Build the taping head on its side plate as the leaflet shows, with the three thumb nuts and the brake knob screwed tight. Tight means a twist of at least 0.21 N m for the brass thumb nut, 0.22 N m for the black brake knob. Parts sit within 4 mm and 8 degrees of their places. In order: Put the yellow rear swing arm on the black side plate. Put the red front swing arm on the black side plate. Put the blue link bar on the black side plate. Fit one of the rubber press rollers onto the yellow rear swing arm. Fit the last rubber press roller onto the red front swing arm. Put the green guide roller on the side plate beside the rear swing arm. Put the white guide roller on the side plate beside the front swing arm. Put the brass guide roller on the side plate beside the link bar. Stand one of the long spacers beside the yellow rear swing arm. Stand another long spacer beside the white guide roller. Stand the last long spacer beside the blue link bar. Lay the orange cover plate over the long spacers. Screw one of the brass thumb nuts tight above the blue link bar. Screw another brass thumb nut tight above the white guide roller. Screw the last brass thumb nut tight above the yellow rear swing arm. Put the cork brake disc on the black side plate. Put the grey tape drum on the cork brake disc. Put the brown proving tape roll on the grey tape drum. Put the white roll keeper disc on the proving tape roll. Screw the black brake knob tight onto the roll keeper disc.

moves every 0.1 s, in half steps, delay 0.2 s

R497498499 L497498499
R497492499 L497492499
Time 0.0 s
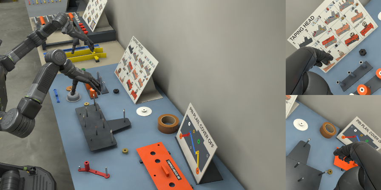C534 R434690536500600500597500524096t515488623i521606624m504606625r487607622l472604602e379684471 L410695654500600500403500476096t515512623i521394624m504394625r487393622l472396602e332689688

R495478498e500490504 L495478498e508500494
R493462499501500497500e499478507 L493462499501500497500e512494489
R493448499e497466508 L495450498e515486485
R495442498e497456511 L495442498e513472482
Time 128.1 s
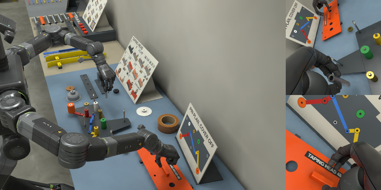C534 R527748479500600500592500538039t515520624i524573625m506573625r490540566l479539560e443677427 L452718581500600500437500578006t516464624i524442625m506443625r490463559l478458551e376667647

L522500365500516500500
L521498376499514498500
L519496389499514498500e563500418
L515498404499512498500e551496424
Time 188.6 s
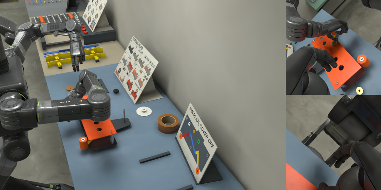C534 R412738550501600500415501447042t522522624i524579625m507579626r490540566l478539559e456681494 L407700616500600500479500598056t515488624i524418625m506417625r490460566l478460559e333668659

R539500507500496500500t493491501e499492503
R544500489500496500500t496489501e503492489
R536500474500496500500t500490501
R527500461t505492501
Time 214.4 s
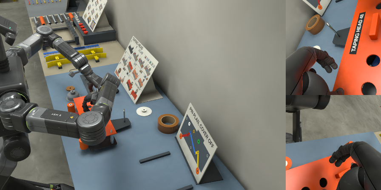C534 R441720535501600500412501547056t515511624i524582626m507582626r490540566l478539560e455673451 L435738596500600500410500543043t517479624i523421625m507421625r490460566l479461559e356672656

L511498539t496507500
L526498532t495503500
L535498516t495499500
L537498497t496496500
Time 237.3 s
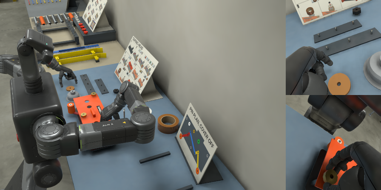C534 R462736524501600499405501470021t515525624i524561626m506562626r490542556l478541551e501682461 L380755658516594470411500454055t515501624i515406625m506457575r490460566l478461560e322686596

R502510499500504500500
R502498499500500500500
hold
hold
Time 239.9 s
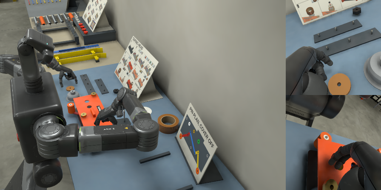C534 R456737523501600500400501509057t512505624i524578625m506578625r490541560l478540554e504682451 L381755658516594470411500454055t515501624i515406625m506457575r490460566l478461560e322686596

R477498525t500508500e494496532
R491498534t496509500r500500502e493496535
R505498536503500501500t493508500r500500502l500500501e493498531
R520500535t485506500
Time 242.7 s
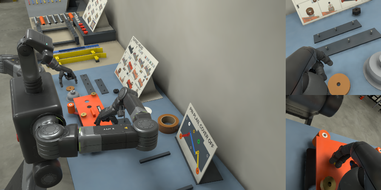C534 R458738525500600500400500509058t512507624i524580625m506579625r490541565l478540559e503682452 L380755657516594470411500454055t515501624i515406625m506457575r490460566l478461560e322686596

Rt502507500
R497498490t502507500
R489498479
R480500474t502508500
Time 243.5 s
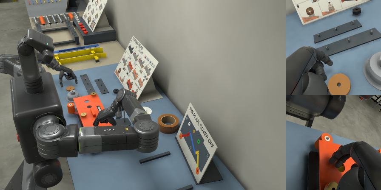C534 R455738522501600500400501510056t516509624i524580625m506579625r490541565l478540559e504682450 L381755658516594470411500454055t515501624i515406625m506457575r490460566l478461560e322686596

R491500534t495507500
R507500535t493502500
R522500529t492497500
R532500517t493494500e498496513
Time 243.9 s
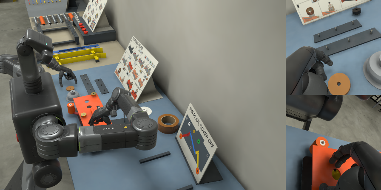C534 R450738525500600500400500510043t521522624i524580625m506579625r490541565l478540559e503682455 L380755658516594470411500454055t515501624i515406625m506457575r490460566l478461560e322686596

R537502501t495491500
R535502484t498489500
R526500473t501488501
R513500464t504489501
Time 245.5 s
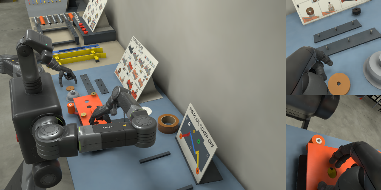C534 R451738528500600500400500510041t524523623i524580625m506579625r490541565l478540559e502682457 L380755657516594470411500454055t515501624i515406625m506457575r490460566l478461560e322687596

R530502471t497486501
R514502461t501488501
R498500461t505493501e505492475
R483500468t508497501
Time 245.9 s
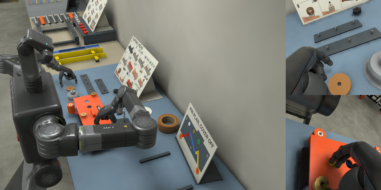C534 R457738527500600500400500509050t507515624i524580625m506579625r490541565l478540559e503683454 L380755658516594470411500454055t515501624i515406625m506457575r490460566l478461560e321687596

R474498480t507502500
R469500496t506506500
R468500512t503508500
R477500525t500510500
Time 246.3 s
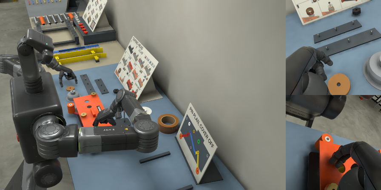C534 R455738521501600500400500510060t514504624i524580625m506579625r490541565l478540559e504682450 L381755658516594470411500454055t515501624i515406625m506457575r490460566l478461560e322686596

R488498538t496512500
R506498542t493510500
R524500537t489505500
R539502523t490498500
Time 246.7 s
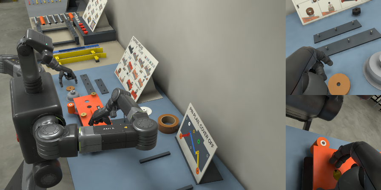C534 R450738525500600500401500510051t525514624i524580625m506579625r490541565l478540559e503682455 L380755657516594470411500454055t515501624i515406625m506457575r490460566l478461560e322686596

R547500503t492494500e502498495
R541500483t495492500e505494484
R530500466t498493500
R511500460t501494500
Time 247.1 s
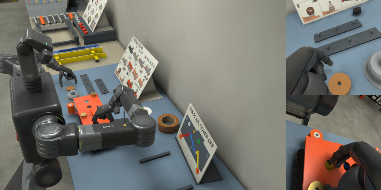C534 R455738530500600500400500510045t513520624i524580625m506579625r490541565l478540559e502683457 L380755658516594470411500454055t515501624i515406625m506457575r490460566l478461560e322686596

R495498460t504497500
R479498468t505500501
R468498478t505502501
R462498497t504505501
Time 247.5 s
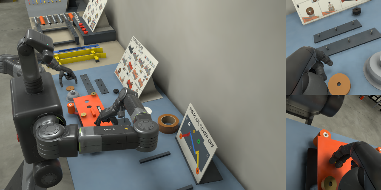C534 R458738523500600500400500510055t510510624i524580625m506579625r490541565l478540559e504683451 L381755658516594470411500454055t515501624i515406625m506457575r490460566l478461560e322686596

R467498515t502506500
R477500530t500507500e492496540
R491500539t497506499
R509498543t493505499
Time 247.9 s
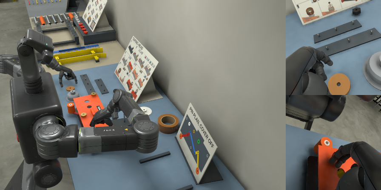C534 R451738522500600500400500510055t519510625i524580625m506579625r490541565l478540559e504683451 L380755657516594470411500454055t515501624i515406625m506457575r490460566l478461560e322686596

R526500536t491500500
R538500521t492496500
R544500502t494493500
R541500483t497492500
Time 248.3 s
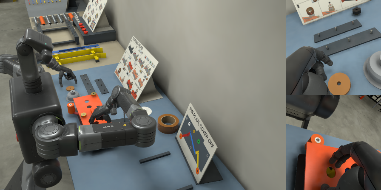C534 R450738528500600500400500510044t519520624i524580625m506579625r490541565l478540559e502683458 L380755658516594470411500454055t515501624i515406625m506457575r490460566l478461560e322686596

R529500469t500494501
R511500460t502495501e508492471
R495498460t504498501
R479498468t505501500
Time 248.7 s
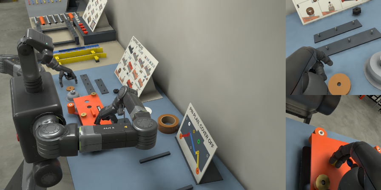C534 R458738527500600500400500510052t510513624i524580625m506579625r490541565l478540559e503683454 L381755658516594470411500454055t515501624i515406625m506457575r490460566l478461560e321686596

R469498480t504503500
R465500498t503505500
R467498515t501506500
R476498528t499506500
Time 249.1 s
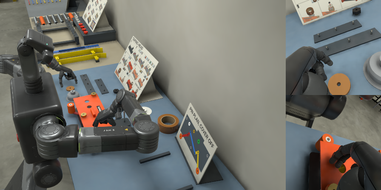C534 R455738521501600500400501510057t515508624i524580625m506579625r490541565l478540559e504682449 L380755658516594470411500454055t515501624i515406625m506457575r490460566l478461560e322687596

R491498539
R508500541t493504500
R527500538t490501500
R539502523t490496500e497494515
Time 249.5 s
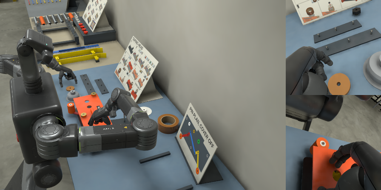C534 R450738525500600500400500510049t524515624i524580625m506579625r490541565l478540559e503683455 L380755657516594470411500454055t515501624i515406625m506457575r490460566l478461560e322687596

R547500503t493493500e501494497
R538500482t497493500
R526498468t502497500
R524500467t504499500
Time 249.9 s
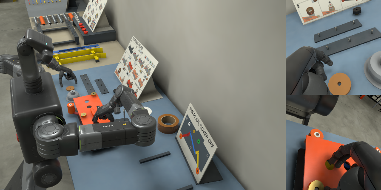C534 R455738530500600500400500510048t512517624i524580625m506579625r490541565l478540559e502682458 L380755658516594470411500454055t515501624i515406625m506457575r490460566l478461560e322686596

R530498480t505500500
R527498491t505501500
R519498497t502501500
Rt500501500
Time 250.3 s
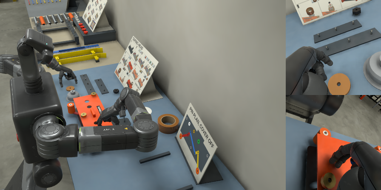C534 R460738525500600500400500509051t514513624i524580625m506579625r490541565l478540559e503683452 L380755658516594470411500454055t515501624i515406625m506457575r490460566l478461560e322686596

hold
hold
Rt500503500i500497500m501498500
R499498498t500505500i500495500m501496500
Ri500495500m500496500
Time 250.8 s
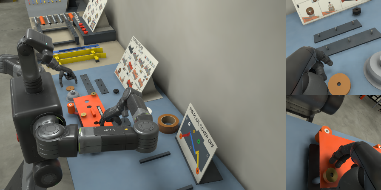C534 R463738525500600500400500510050t515514624i524580625m506579625r490541565l478540559e504683451 L380755658516594470411500454055t515501624i515406625m506457575r490460566l478461560e322686596

Rt500504500i500495500m500496500
Rt500504500i500496500m500496500
Ri500496500m500496500
Rt500504500i500496500m500496500
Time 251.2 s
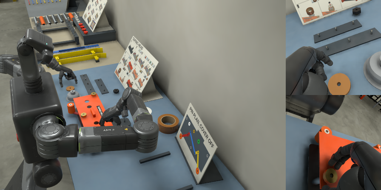C534 R462738525500600500400500510039t515520624i524573625m506574625r490541565l478540559e504683451 L380755658516594470411500454055t515501624i515406625m506457575r490460566l478461560e322686596

Rt500504500i500496500m500496500
Rt500504500i500496500m500496500
Rt500504500i500496500m500496500
Rt500504500i500496500m500496500
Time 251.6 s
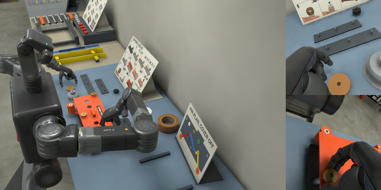C534 R462738525500600500400500510030t515524624i524568625m506569625r490541565l478540559e504683451 L380755658516594470411500454055t515501624i515406625m506457575r490460566l478461560e322686596

Rt500504500i500495500m500496500
R502500499t500505499i499498499m500498499
Rt501516495i499493497m500494497r500500498l501500498
Rt502527490i498488496m499489495r500500497
Rt503528490i498486496m499487495l501500497
Ri498486496m499486495r500500497
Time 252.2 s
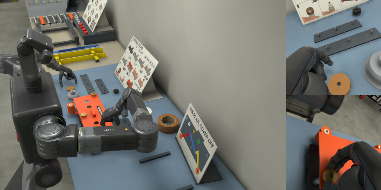C534 R462738525500600500400500510023t515528624i524565625m506566625r490541565l478540559e504683451 L380755658516594470411500454055t515501624i515406625m506457575r490460566l478461560e322686596

Rt503527490r500500497l500500498
R500498500500502500500l500500498
R502498499500518500500m500488495r499500497l500501498
R502498499500536500500e506490472
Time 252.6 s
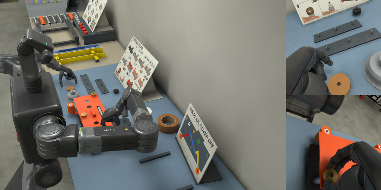C534 R462738525500600500400500509020t515529624i524564625m505564625r491541561l479540556e504683451 L380755658516594470411500454055t515501624i515406625m506457575r490460566l478461560e322686596

R501498497500548500500r500501497l500501498
R500498500500550500500
R500498500500550500500
R502498499503550501500t506528489r500501499l500501498e502482470
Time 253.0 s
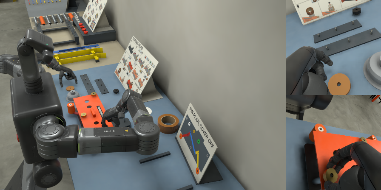C534 R462738524501600500404501529020t514529624i525564625m505564624r490541558l478541553e504682446 L381755658516594470411500454055t515501624i515406625m506457575r490460566l478461560e322687596

R502498499503550501500
R502498499500550500500t509528489i497486495r499501499
R500498500500550500500
R500498500500550500500
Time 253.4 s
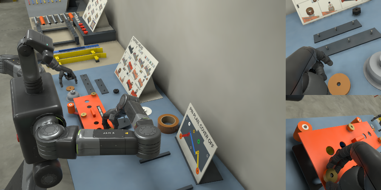C534 R462738524500600500420500559019t511529624i525564625m506564624r490542557l478542551e505679439 L380755658516594470411500454055t515501624i515406625m506457575r490460566l478461560e322687596

R502498499501550502500t511528489r500501500
R502498499500550500500e498468492
R502498499500550500500t514528489
R502498499500548500500
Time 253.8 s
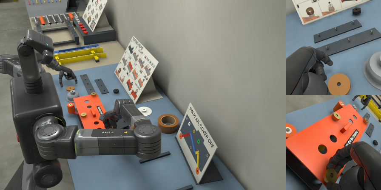C534 R462738525500600500444500583019t509530623i525563625m506564624r490543556l478542551e505674435 L380755658516594470411500454055t515501624i515406625m506457575r490460566l478461560e322687596

R501498497500538500500
R499498498500526500500t516528489
R500498500500520500500e502500504
R502498499500500500500
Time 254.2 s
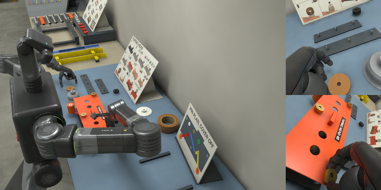C534 R463738525500600500468500595019t509530623i525563625m506564625r490543556l478542551e505671434 L380755658516594470411500454055t515501624i515406625m506457575r490460566l478461560e322686596

Rt518529488i496486495
hold
hold
hold
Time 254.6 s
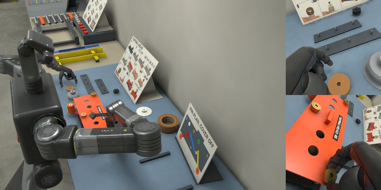C534 R463738525500600500474500597019t509530623i525563625m506564625r490543556l478542551e505670434 L380755658516594470411500454055t515501624i515406625m506457575r490460566l478461560e322687596

Rt516528489i497486495 L502500499t500498500
Rt509514497i499493498m500494498 L504512498t500493500i500506500
Rt500499500i501500500m500500501 L505524497i500510500
R501496497i500501500m500501500 L505528497t500494500i500504500
R501492497t501499500i499502500m500502500 L504524498t500496500i500504500
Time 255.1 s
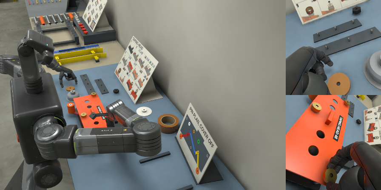C534 R463738525500600500473500596020t510529624i524563625m506564625r490543556l478542551e505670434 L381756658516594470411500454051t515498624i515407626m506457575r490460566l478461560e322687596

R501476497t502499500i499502500m500502499 L502518499t500492500i500506500m500500499r500500499l501500499
R501456497t501498500i500503500m500503500 L502514499t500498500i500501500m500499500r499500500l501500500
R504444498t503491500i500509500m500509500r500500503l500499501 Li500499500r499500500
R502446499t504491500i500509500m500509500r500498506l501498505 Li500498500r500500501
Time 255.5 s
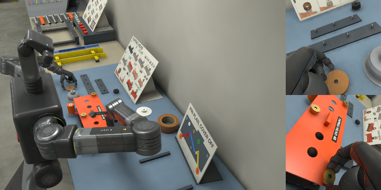C534 R462735525500600500474500597025t510526624i524566625m506566625r490543556l478542551e505669434 L381762658516594470411500454038t515489624i515417626m506457574r490460566l479461559e323689597

R502464499i500507500r500499503l500498504 L501500497
Rt503498500r500498505l501499506 Lt499502501m500501500
Rr500499504
Rr500499504l501500504 Lt499503500
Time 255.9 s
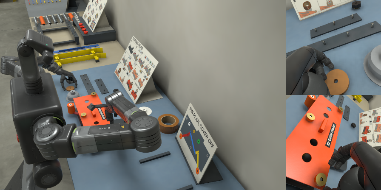C534 R462726524500600500474500597043t513518624i524575625m506576625r490542561l478540555e504663432 L381762658516594470411500454039t515490624i515415626m506456574r490460567l479461560e324689598

Rl500500502
Rr500500502
Rr500500501 Lt499500500i500502500
Lt499496500i500504500
hold
Lt500496500i500505500
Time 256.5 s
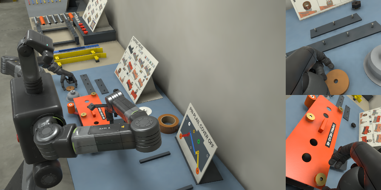C534 R462726524500600500474500597044t515517624i524576625m506576625r490540566l478539559e504663432 L381762658515594470411500454040t515491624i515415626m506457574r490460567l479461560e324689598

Lt500496500i500505500
Li500505500
Lt499496500i500505500
Lt499496500i500505500
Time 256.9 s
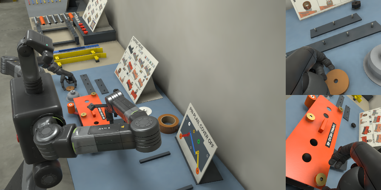C534 R462726524500600500474500597044t515517624i524576625m506576625r490540566l478539559e504663432 L381762658516594470411500454035t516488624i515420626m506457574r490460567l479461560e324689598

Lt499500500i500501500r500500499
R502498499 Lt500495499i501505499m500500498r500500498l500499499
Lt500494499i501506499m500500497r500500497l500500497
Lt500493499m500500497r500500497
Lm500500497r500500497l501500497
